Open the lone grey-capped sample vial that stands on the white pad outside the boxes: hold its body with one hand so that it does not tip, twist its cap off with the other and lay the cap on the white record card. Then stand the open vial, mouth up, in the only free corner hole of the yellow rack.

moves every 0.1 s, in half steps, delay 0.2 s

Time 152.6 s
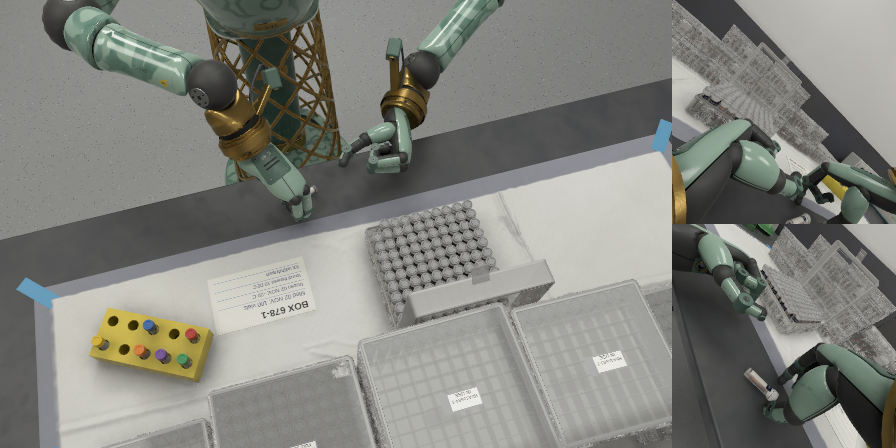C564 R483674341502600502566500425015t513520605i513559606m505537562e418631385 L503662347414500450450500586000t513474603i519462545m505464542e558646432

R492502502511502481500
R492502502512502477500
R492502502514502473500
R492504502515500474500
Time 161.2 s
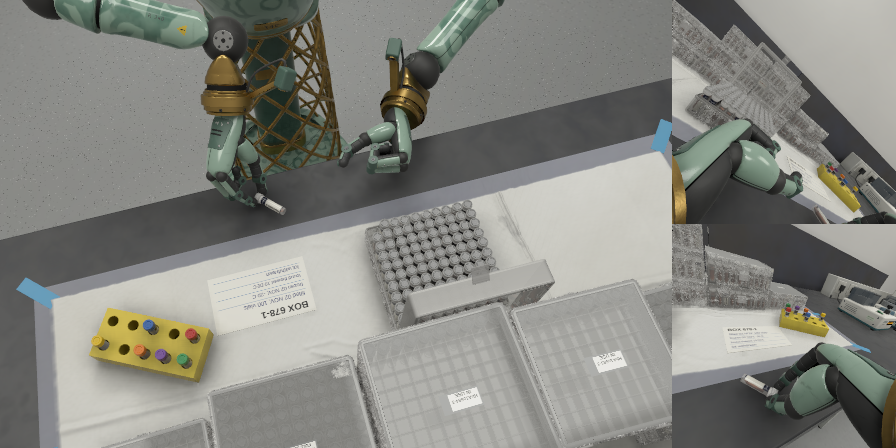C564 R470671343537589472441499419003t513527605i513547606m506537557e414622389 L503662347414500450450500586000t513474603i519462545m505464542e558646432

R486502503500536500500
R488502504500536500500
R488502504500536500500t502506499i501496499
R487502506500536500500
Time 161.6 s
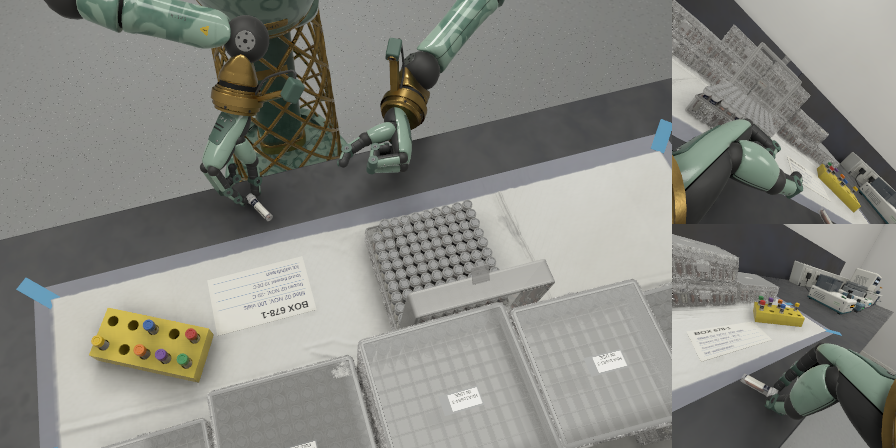C564 R467672344528589464422500438003t513527605i513547606m506537557e420622389 L503662348414500450450500586000t513474603i519462545m505464542e558646432

R485502505500534500500
R486502503500534500500e529516494
R489502503500530500500t500504498i501494498
R491502504500522500500
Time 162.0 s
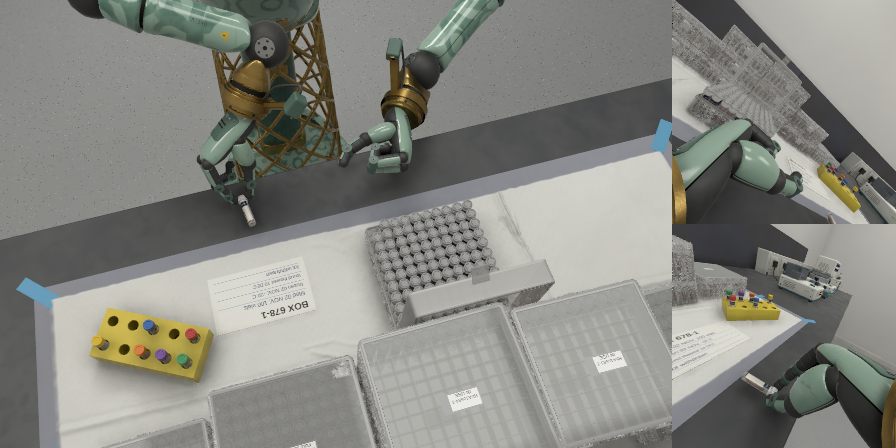C564 R465672344517589458408499461002t514528605i514548606m506537557e426622389 L503662348414500450450500586000t513474603i519462545m505464542e558646432

R493504503500512500500e517500503
R496506502
R497506501
R496506502
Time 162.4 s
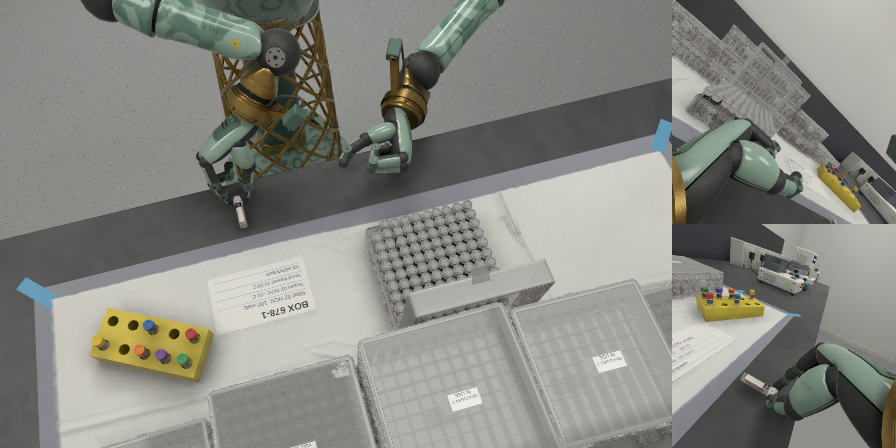C564 R463673344511589456403499474002t514527604i514547606m506537557e431623389 L503662347414500450450500586000t513474603i519462545m505464542e558646432

hold
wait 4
R496500500
hold
hold
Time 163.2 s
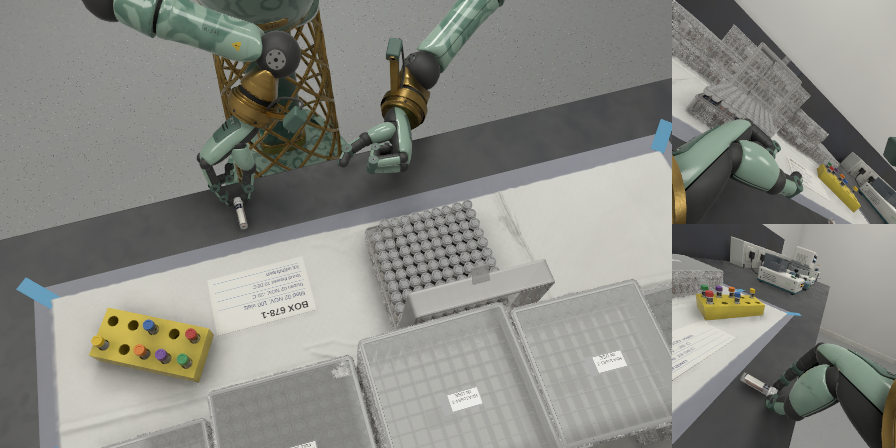C564 R463674344511589456403499474002t514527604i514547606m506537557e431623389 L503662348414500450450500586000t513474603i519462545m505464542e558646432

hold
Rt500503499i500498499
Rt500501500i500499500
Rt500498500i500502500
Rt500497500i500503500
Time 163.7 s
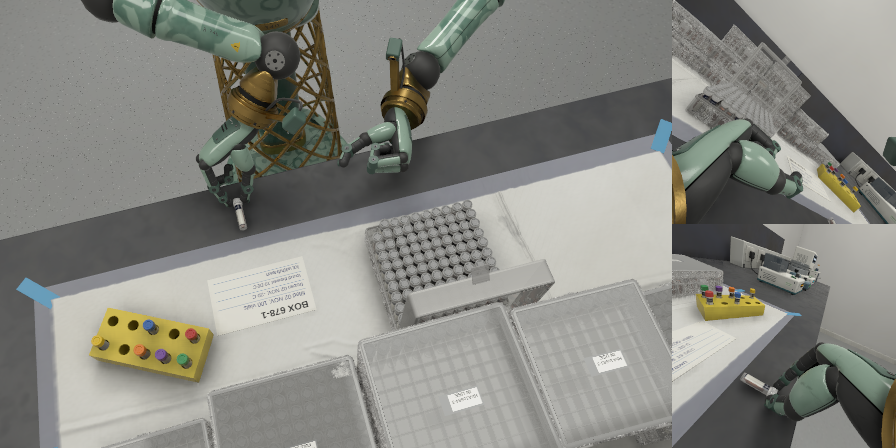C564 R463674344511589456403499474003t514527604i514548606m506537557e431623389 L503662348414500450450500586000t513474603i519462545m505464542e558646432

Rt500496500i500504500
Rt500492500i500510500m500500501
Rt499495500i499509500m500499503
hold
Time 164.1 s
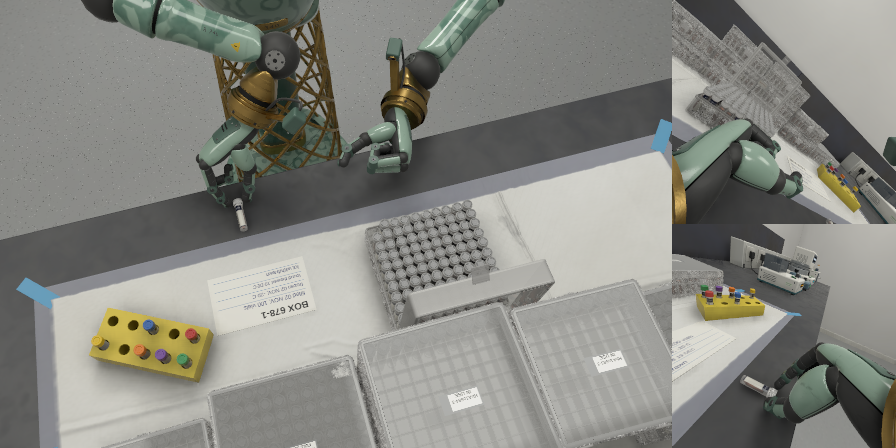C564 R463674344511589456403499474008t514523605i514551606m506537557e431623389 L503662348414500450450500586000t513474603i519462545m505464542e558646432

Rm500500503
hold
Rm500500502
Rm500500501
hold
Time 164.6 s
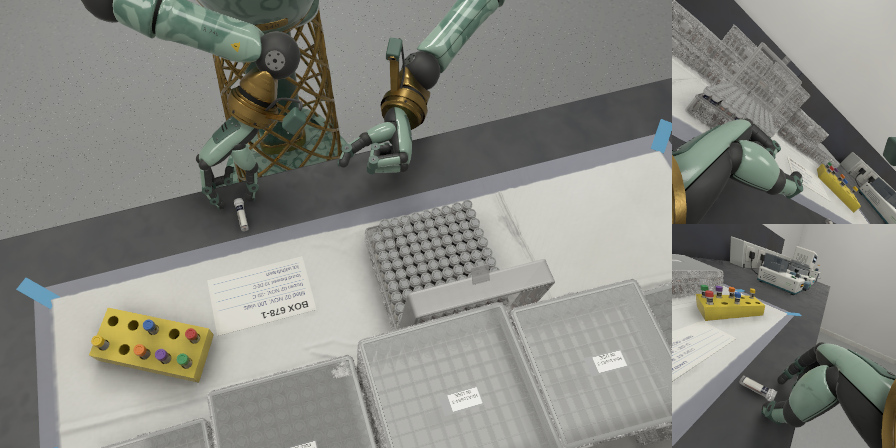C564 R463674344511589456403499474016t513519604i513560606m506536562e431623389 L503662348414500450450500586000t513474603i519462545m505464542e558646432

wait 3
R496494502
R496488502
R498484503
R498482503500496500500
R500484500504482500500
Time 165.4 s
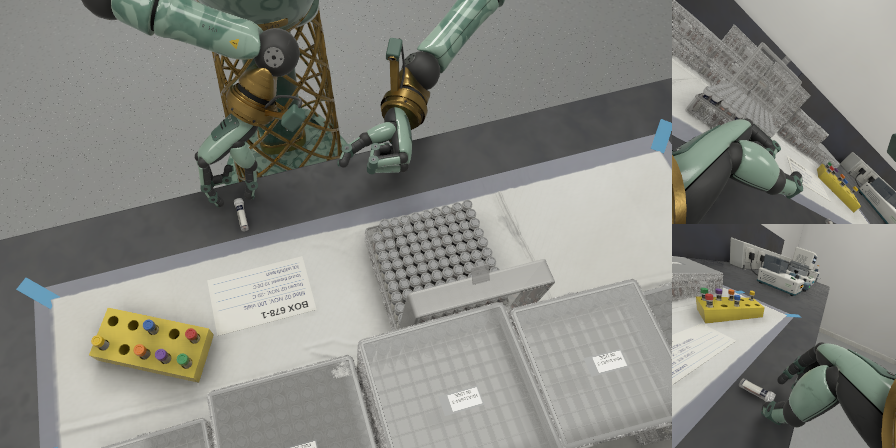C564 R463672344511589456403499474016t513519604i513560606m506536562e431623389 L503662348414500450450500586000t513474603i519462545m505464542e558646432

R502488497508462502500
R499494497513444505500
R495498497515432509500
R495498497516428512500
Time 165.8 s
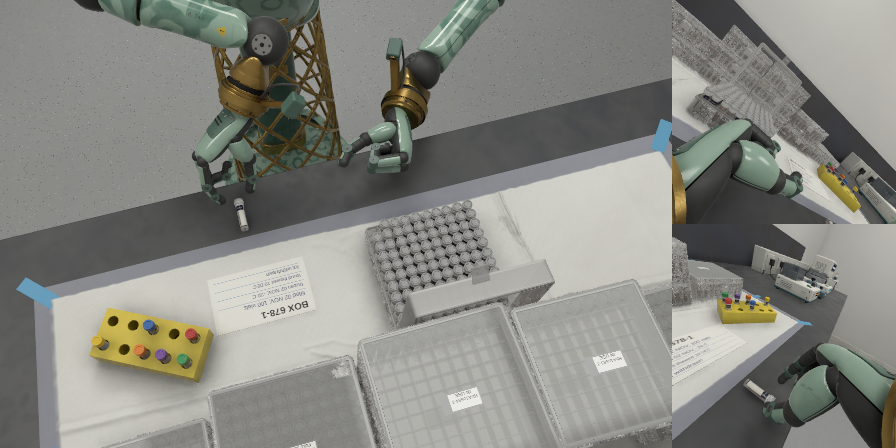C564 R464669343518591463411500455016t513519604i513560606m506536562e427620390 L503662348414500450450500586000t513474603i519462545m505464542e558646432

R497498498514428515500e451510496
R499500497511426516500
R501502498510426518500
R500500500507426520500
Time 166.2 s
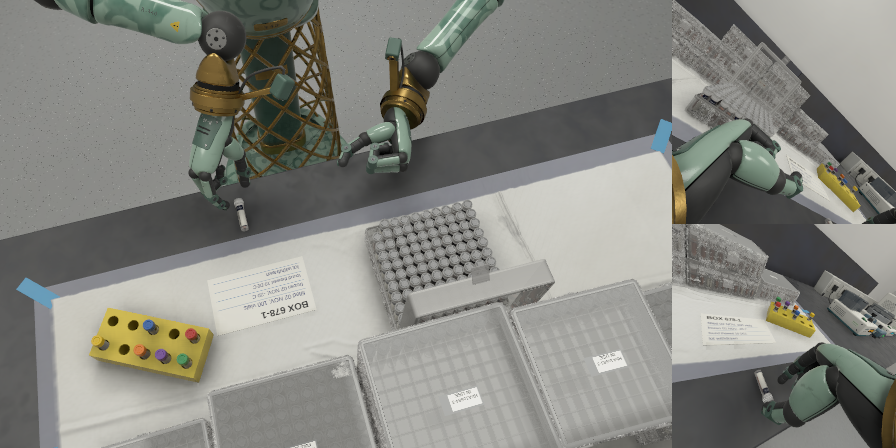C564 R464669343522596486447500415016t513519604i513560606m506536562e415620390 L503662348414500450450500586000t513474603i519462545m505464542e558646432

R500500500503426518500e474518496
R502500501500426519500
R502500501498426520500
R502500504495426520500e488520493
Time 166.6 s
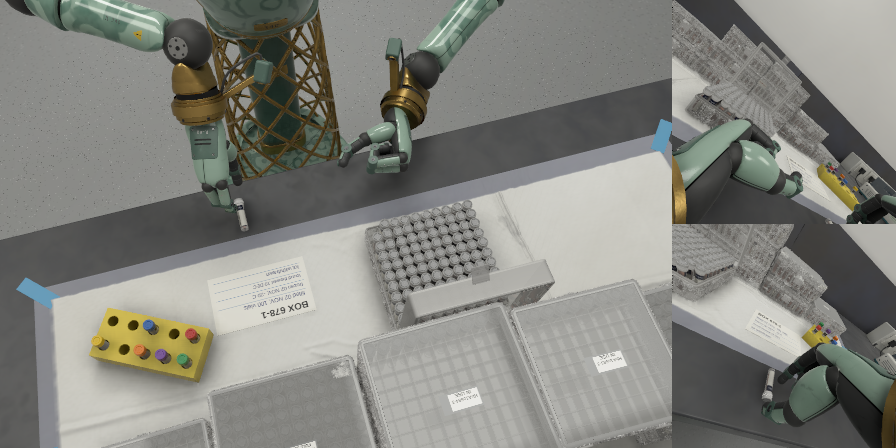C564 R464669343512599500500500400016t513519604i513560606m506536562e407622391 L503662348414500450450500586000t513474603i519462545m505464542e558646432

R502502504492426521500
R502502504489426519500
R501500505488426516500
R499500506486426515500e491526492
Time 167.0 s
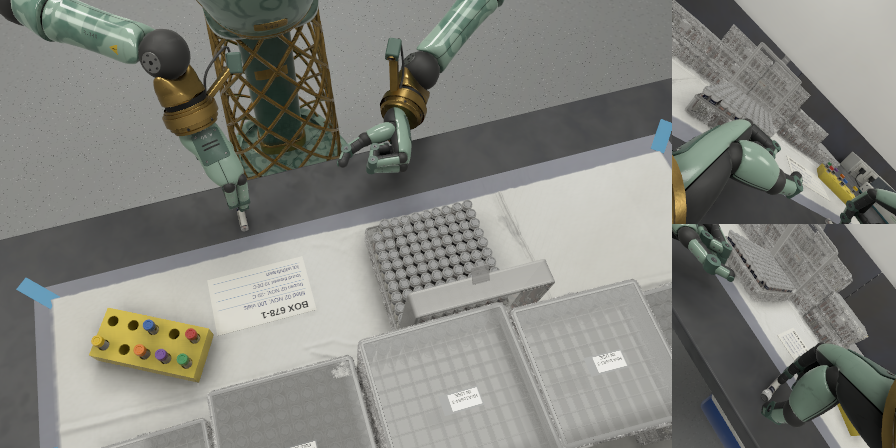C564 R464669343497600498553500415016t513519604i513560606m506536562e403625390 L503662347414500450450500586000t513474603i519462545m505464542e558646432

R499502506484426511500
R499504506483426509500
R497502505484426507500
R497500505491426504500
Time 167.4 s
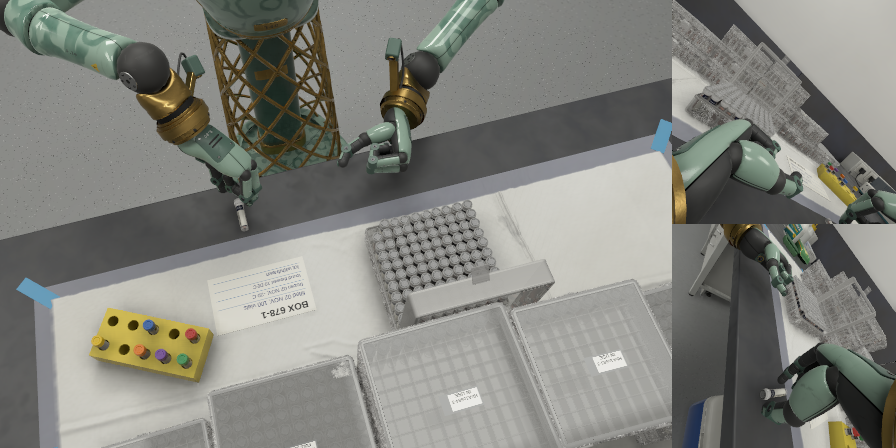C564 R464669343492598484590500456016t513519604i513560606m506536562e400630389 L503662347414500450450500586000t513474603i519462545m505464542e558646432

R497500505497428501500e523534481
R498502503500438500500
R498504503498452499500
R498508503500474493500
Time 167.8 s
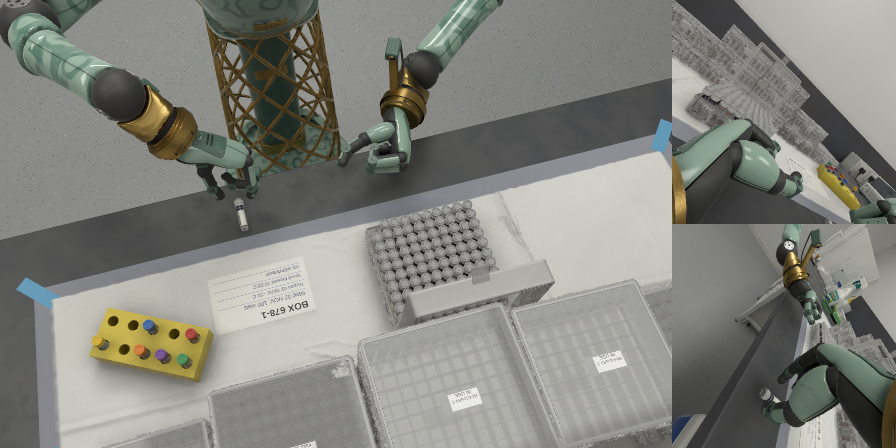C564 R464669343502597477600500509016t513519604i513560606m506536562e401636387 L503662347414500450450500586000t513474603i519462545m505464542e558646432

R498512503503492488500
R496514502
R498514503499500497500
hold
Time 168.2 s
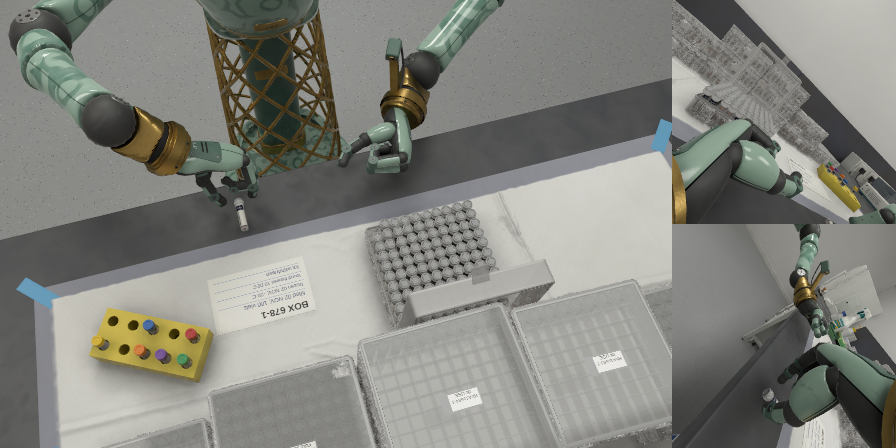C564 R464671343512597479597494525016t513519604i513560606m506536562e403639385 L503662347414500450450500586000t513474603i519462545m505464542e558646432

R501502503
hold
hold
hold
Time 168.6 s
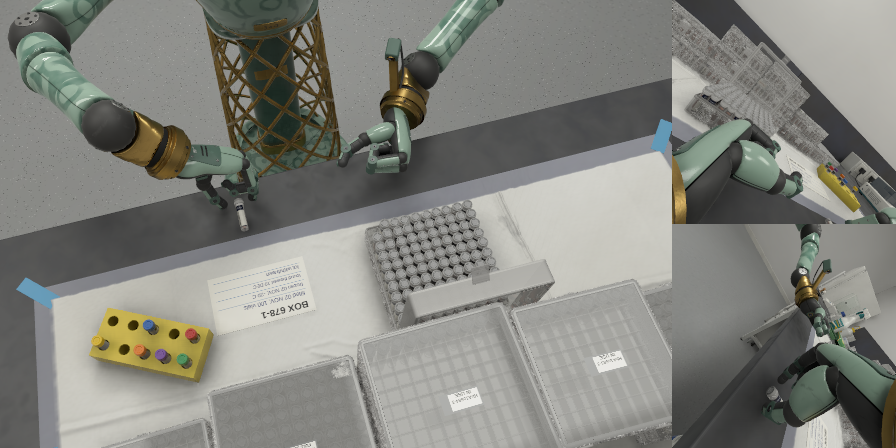C564 R464673343512597479596493525016t513519604i513560606m506536562e403640385 L503662347414500450450500586000t513474603i519462545m505464542e558646432

hold
R500500504
R501500505
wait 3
R499502502t500505500i500494500
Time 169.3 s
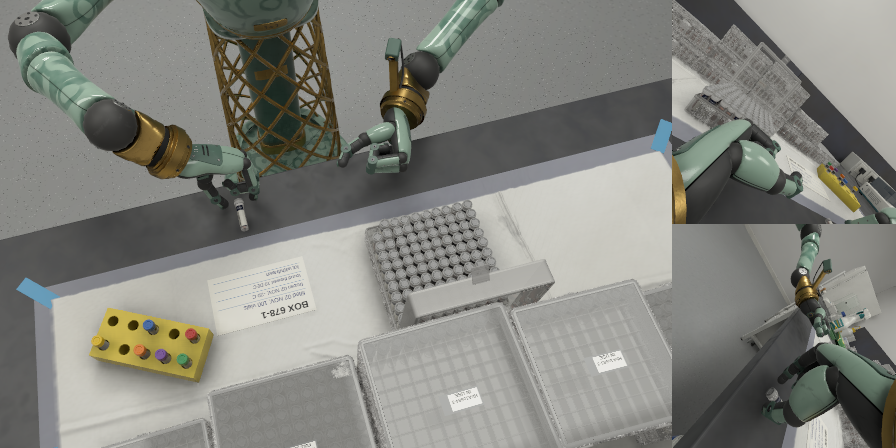C564 R464673343512597479597493525016t513519604i513560606m506536562e403640385 L503662347414500450450500586000t513474603i519462545m505464542e558646432

R499506502
R501506503t500505500i500493500
R501504503t500504500i500493500
Rt500504500i501493500
Rt500504500i501493500
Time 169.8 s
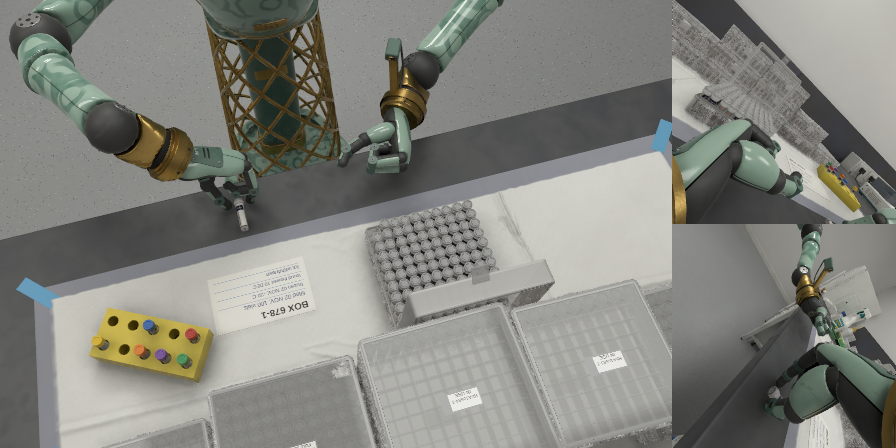C564 R465674343512597479596493525008t513524605i513553606m506536562e403641385 L503662347414500450450500586000t513474603i519462545m505464542e558646432

Rt500505500i501493499
Rt500502500i500496499
Rt501506498i501493497m500500499
Rt501507497i501493497m500500497
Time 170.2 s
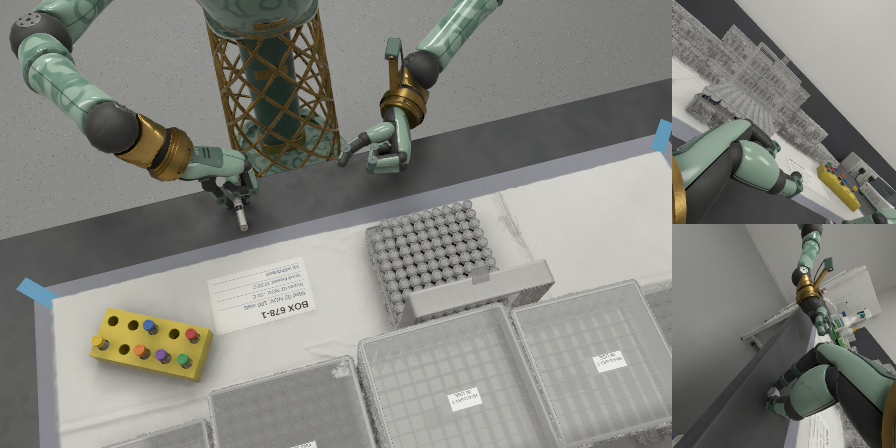C564 R464674343512597478597493525003t513526605i514547606m506536562e403641385 L502662348414500450450500586000t513474603i519462545m505464542e558646432

Rt501509498i501492498
R498502503m500500497
Rm500500497
hold
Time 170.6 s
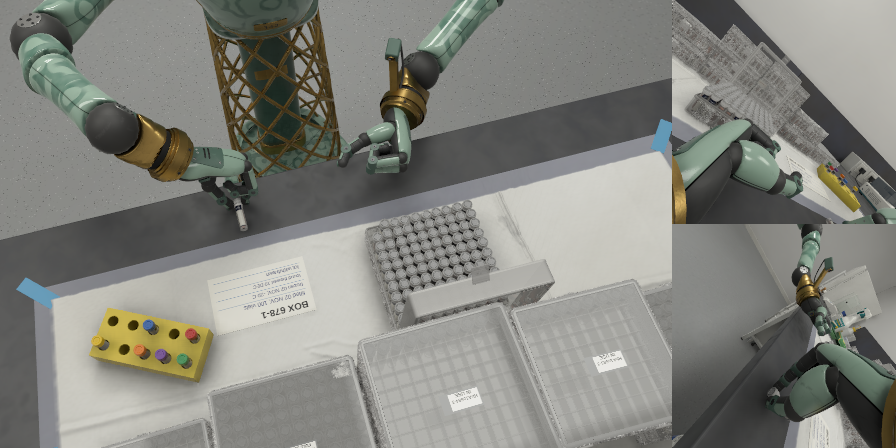C564 R465674343512597479597493525002t513526605i513547606m506536559e403641385 L503662347414500450450500586000t513474603i519462545m505464542e558646431

hold
Rm500501498
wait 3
R499500502
hold
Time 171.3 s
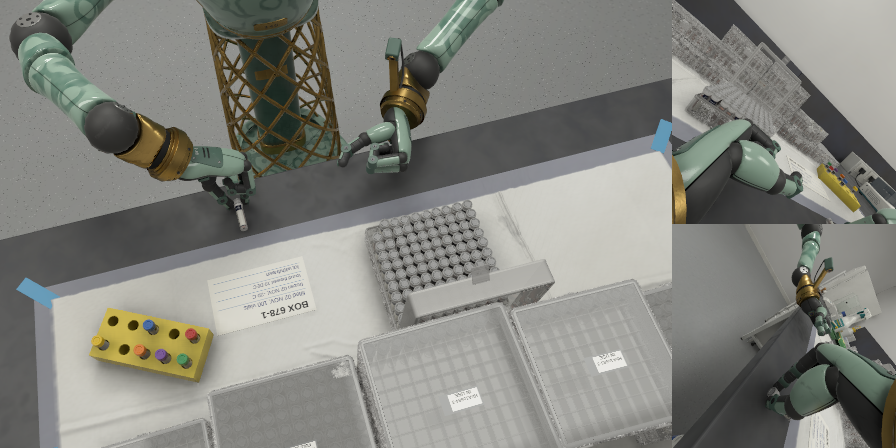C564 R464674343512597478596493525003t512527605i513547606m506537555e403641385 L503662348414500450450500586000t513474603i519462545m505464542e558646431

R501498503
R500496504
R498494503
R498490503
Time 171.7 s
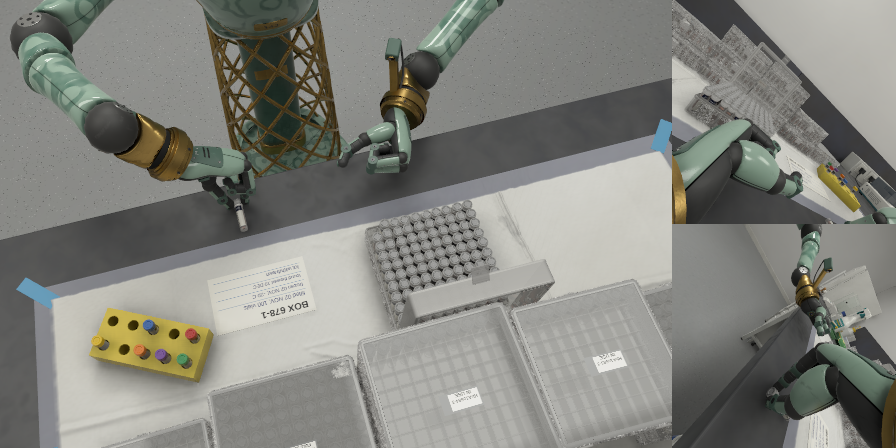C564 R465673343512597479597493525002t513527605i513546606m506537555e403640385 L503662347414500450450500586000t513474603i519462545m505464542e558646431

R500490504
R500494504
hold
R500498504
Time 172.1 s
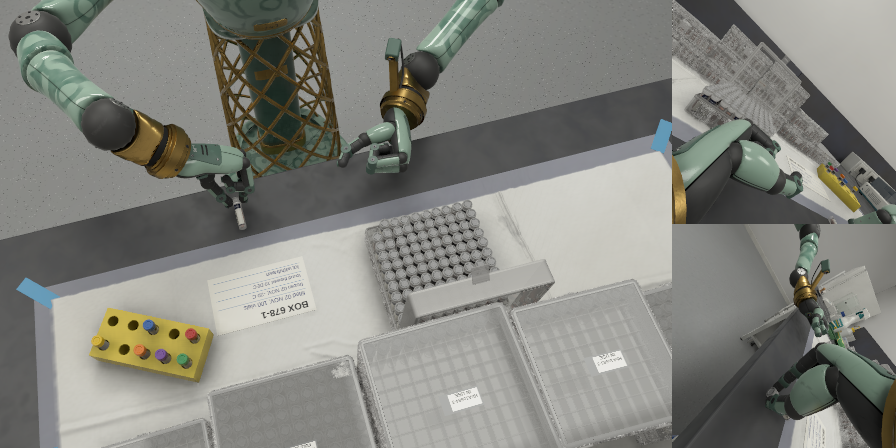C564 R464672343512597479597493525002t513527605i513546606m506537555e403640385 L503662347414500450450500586000t513474603i519462545m505464542e558646432

hold
hold
R501500503501500498500
R503496502507508500500
R508494502514516504500
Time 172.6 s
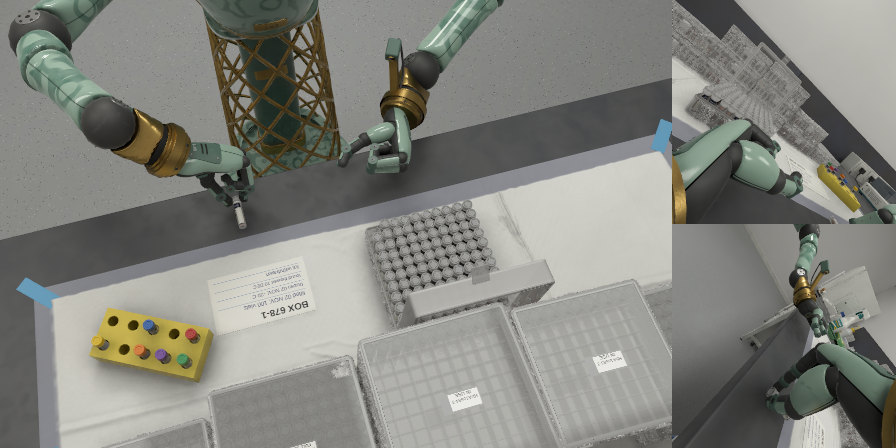C564 R464671343512597479596493525002t513527605i513546606m506537555e403640385 L503662347414500450450500586000t513474603i519462545m505464542e558646432

R511490502520524505500
R512490500526532504500
R513488498527534502500
R513490498527534502500
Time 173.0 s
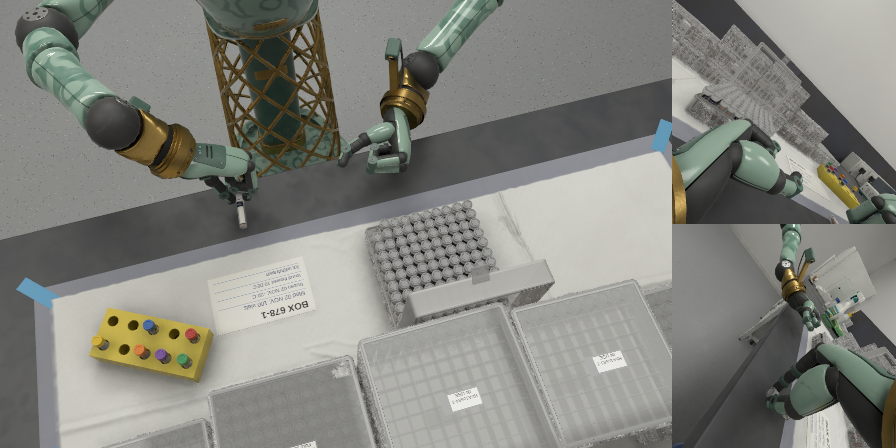C564 R466670343508599489599493511002t513527605i513546606m506537555e406638385 L503662347414500450450500586000t513474603i519462545m505464542e558646432

R510490499528532500500
R509490501527532498500
R509492501526534495500
R507492500527534493500
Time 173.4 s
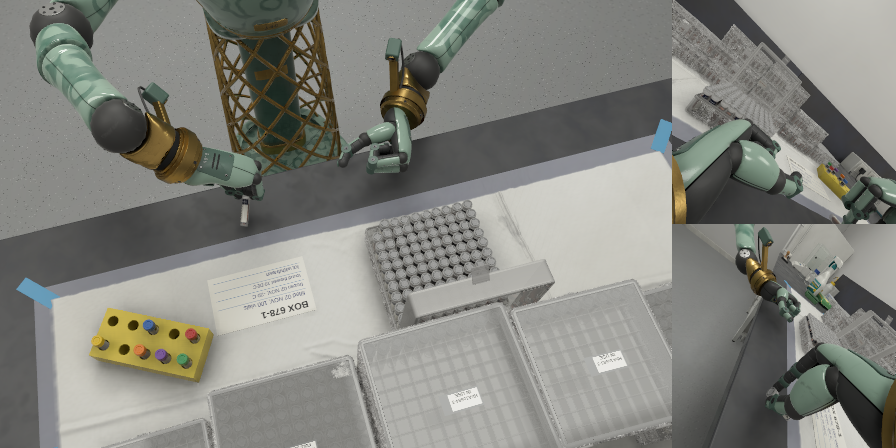C564 R469668342507599509599495484002t513527605i513546606m506537555e412636384 L503662347414500450450500586000t513474603i519462545m505464542e558646432

R506494501527532490500
R506494501525532489500
R506494501525532489500e501512498
R505496503524534487500
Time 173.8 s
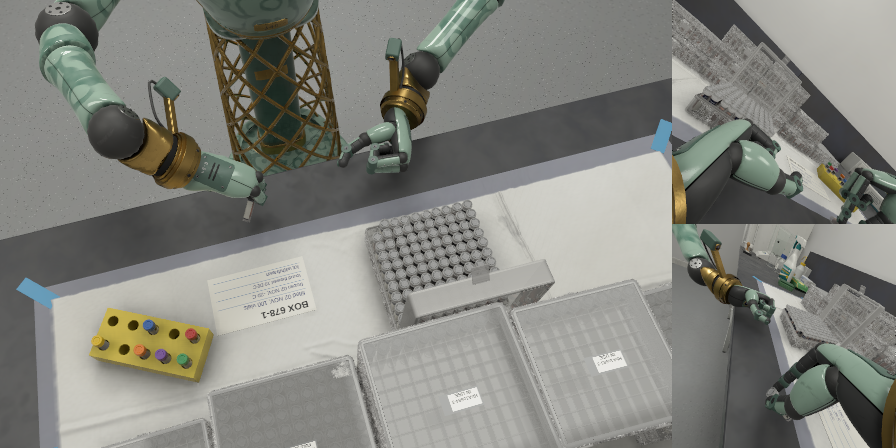C564 R471666342517595527591496459002t513527605i513546606m506537555e414635384 L503662347414500450450500586000t513474603i519462545m505464542e558646432

R505498503524534484500
R505496503522532483500
R504498505522532483500
R506498506521532480500
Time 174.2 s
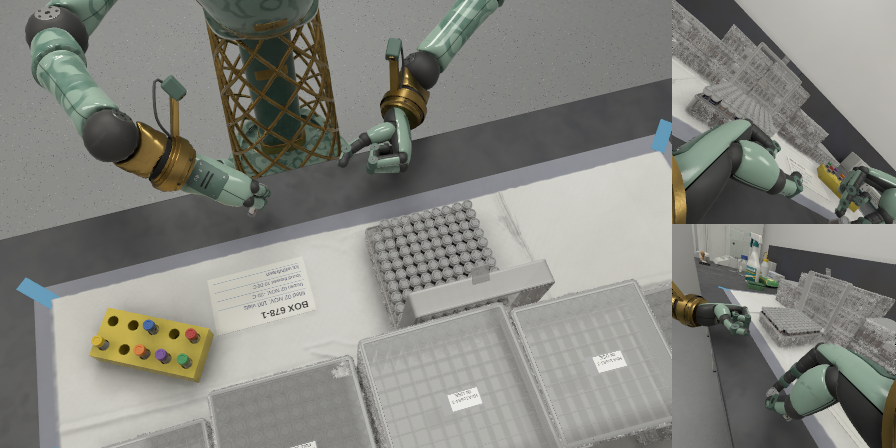C564 R473664342534586537577497437002t513527605i513546606m506537555e410637384 L503662347414500450450500586000t513474603i519462545m505464542e558646432

R506500506520532479500
R504502505518532478500
R506502506516532477500e469518509
R506502506514532476500
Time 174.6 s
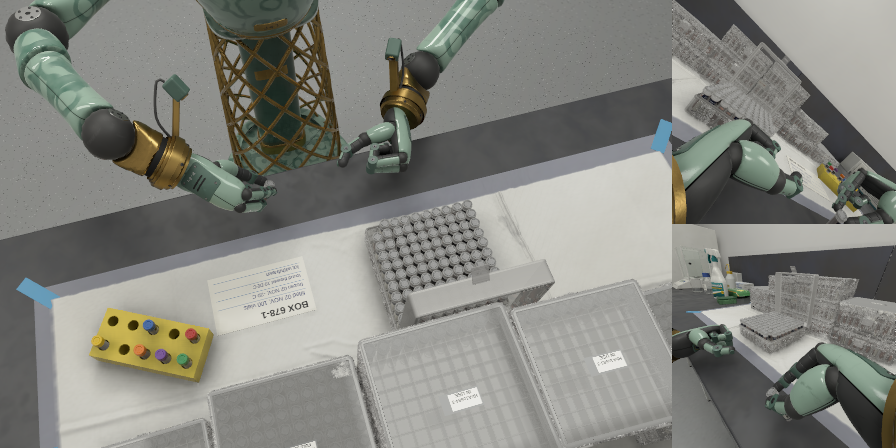C564 R475664342556573539559498419002t513527605i513546606m506537555e403638386 L503662347414500450450500586000t513474603i519462545m505464542e558646432

R506502506513534475500
R506504506510534476500
R507504509508532475500
R510506511509532473500
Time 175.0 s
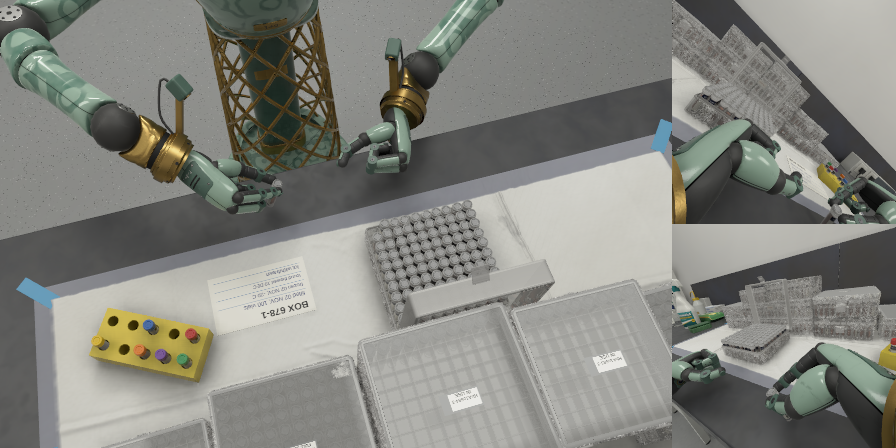C564 R477664342577557529536499407002t513527605i513546606m506537555e395640388 L502662347414500450450500586000t513474603i519462545m505464542e558646432

R513506513508530472500
R512504512505530473500
R505506508502528478500
R502506504500524484500
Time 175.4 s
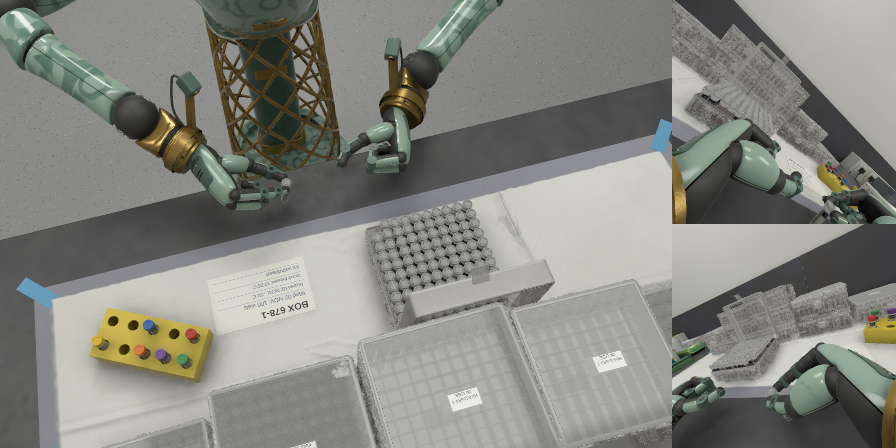C564 R480665343593536510511500401002t513527605i513546606m506537555e397628391 L502662347414500450450500586000t513474603i519462545m505464542e558646432

R501504503499514490500
hold
hold
hold
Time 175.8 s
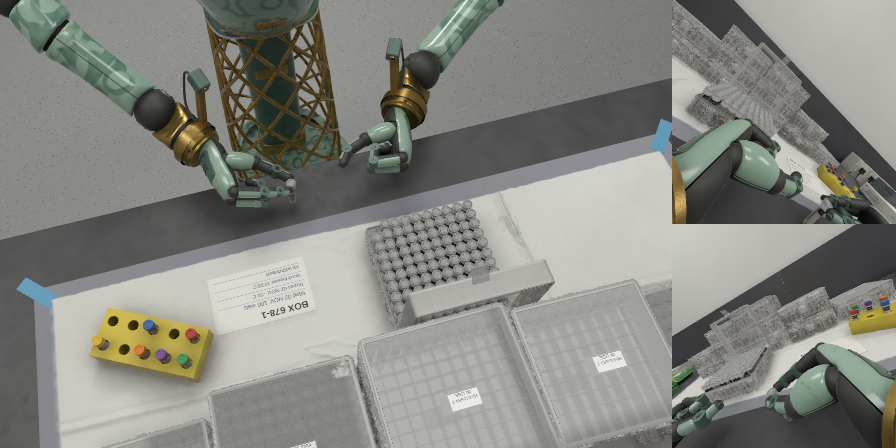C564 R481665343596528499500499400002t513527605i513546606m506537555e401624391 L503662348414500450450500586000t513474603i519462545m505464542e558646432

R501494503 L493500503
R501488503 L490502501
R502482501 L484502500500498500500
R503480499501502498500 L478502501
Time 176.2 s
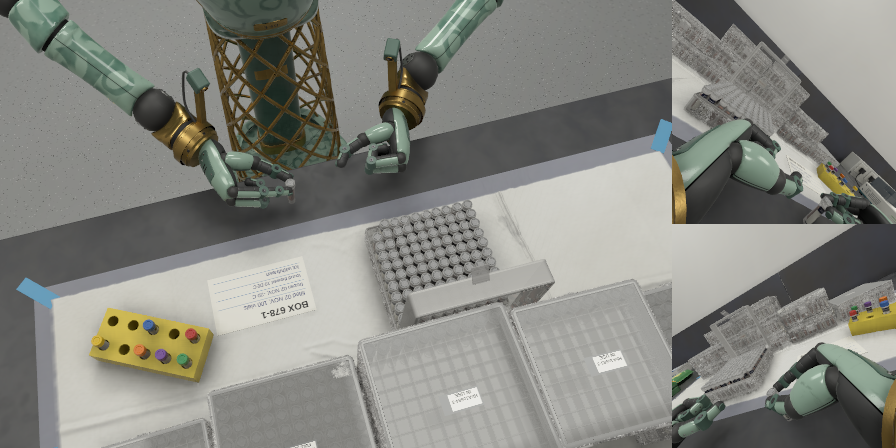C564 R481664343596528500500499400002t513527605i513546606m506537555e401624392 L502663347414500450450500586000t513474603i519462545m505464542e557646431

R506480494501504498500 L477502500497496501500
R509484489500504500500 L477504500
R512488488500504500500 L478504498500498500500
R512490491500504500500 L479504499500496500500
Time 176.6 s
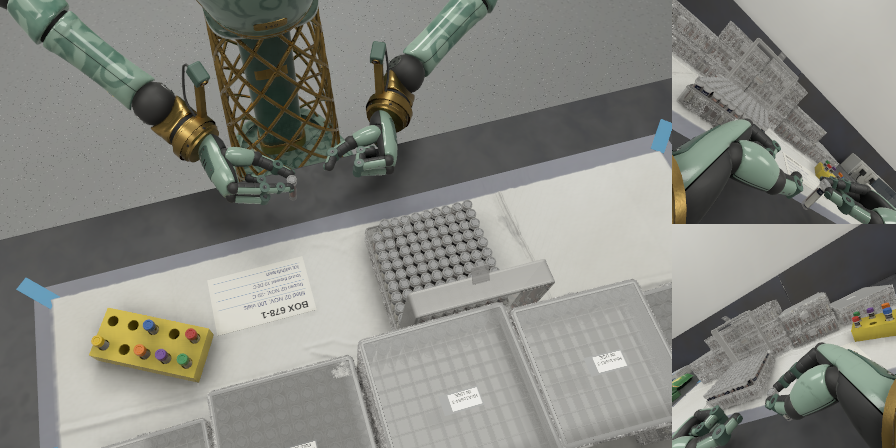C564 R482661342596528498498499400002t513527605i513546606m506537555e402622392 L498663347415500448448501585000t513474603i519462545m505464542e555646428

R512492496500504500500 L479504499
R512494503 L479504499500498500500
R513496510500502500500 L480502498
R512498514 L481502496
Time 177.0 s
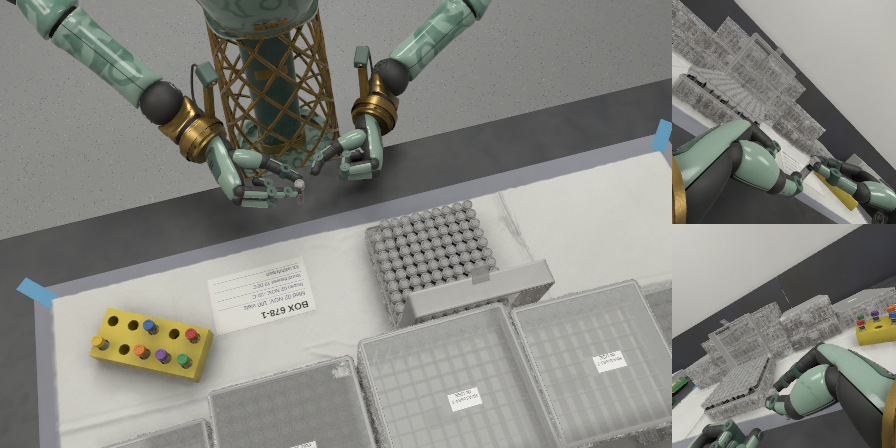C564 R485659339596528496496500400002t513527605i513546606m506537555e406620392 L493664346416500446446500584000t513474603i519462545m505464542e552646425

R513500517 L484502495
R513500517 L487502495
R512500514 L489500496
R507500511 L492500498
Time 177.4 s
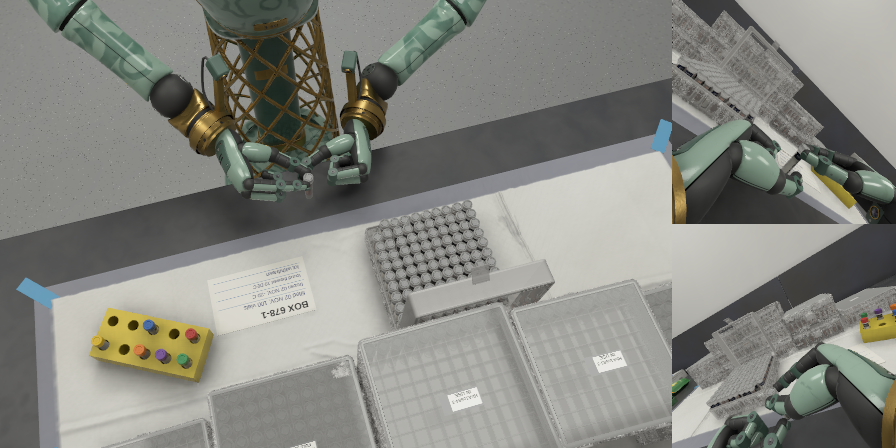C564 R487658342596528495495500400002t513527605i513546606m506537555e409618393 L489665344416500446446500584000t513474603i519462545m505464542e549646422

R505500508 L496500500
hold
hold
R498498503
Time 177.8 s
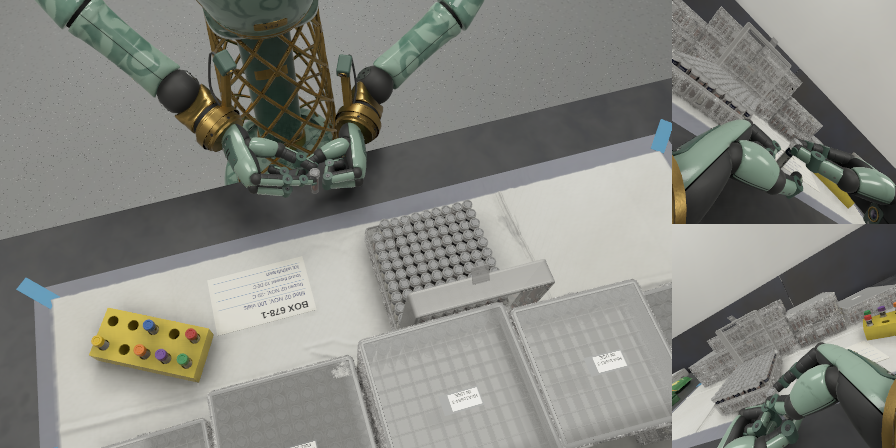C564 R489659343596528495495500400002t513527605i513546606m506537555e411617393 L488665343416500446446500584000t513474603i519462545m505464542e548646420

hold
hold
L501498503
L502500504
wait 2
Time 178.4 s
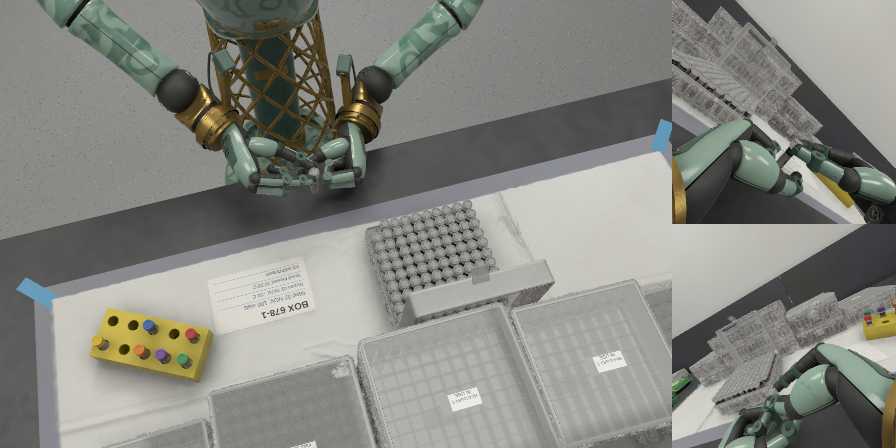C564 R489658343596528495495500400002t513527605i513546606m506537555e411617393 L488665343416500446446500584000t513474603i519462545m505464542e548646420

L499498502
hold
R501500505
R504500509
R504500512
R503500514
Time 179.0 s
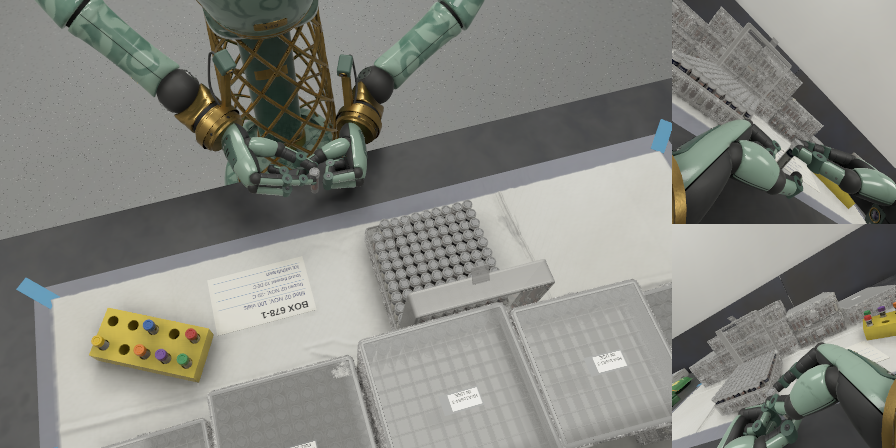C564 R489658344596528495495500400002t513527605i513546606m506537555e411616393 L488665343416500446446500584000t513474603i519462545m505464542e548646420

R504500512
R505498508
R504498505
R504500505
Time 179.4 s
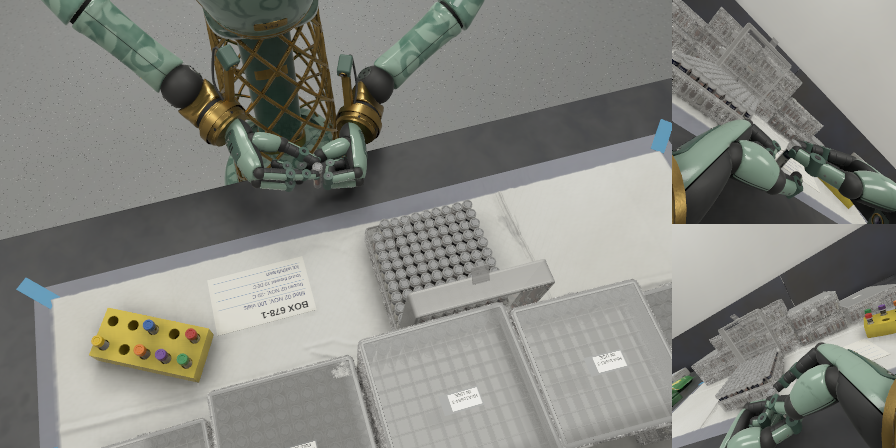C564 R490659346596528495495500400002t513527605i513546606m506537555e412616394 L488665343416500446446500584000t513474603i519462545m505464542e548646420

hold
hold
hold
Lt500511501
